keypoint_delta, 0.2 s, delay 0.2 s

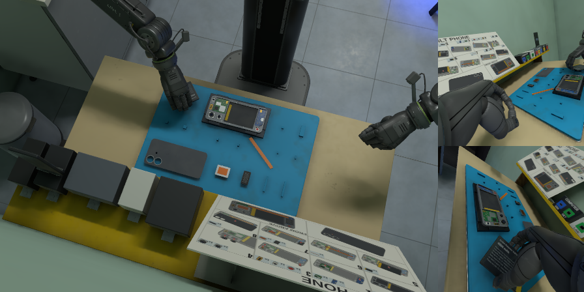R -135 1025 505, 0 100 0, 43 0 -90, 58, tips 13 1 105, 17 71 105, 3 72 105, -11 72 102, -23 69 92. L 321 924 344, -48 86 14, 66 25 70, 0, tips 15 -34 90, 16 -43 92, 6 -37 57, -8 -35 51, -18 -34 46. Base. Camera 1068, -3 95 33, 100 3 0

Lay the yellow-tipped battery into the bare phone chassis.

R592483466503496501447501516t500512501i500494500m500497500r500498500l500500500 L500500500t500498499i500502499m500500499r500500500l500500500 B500500500
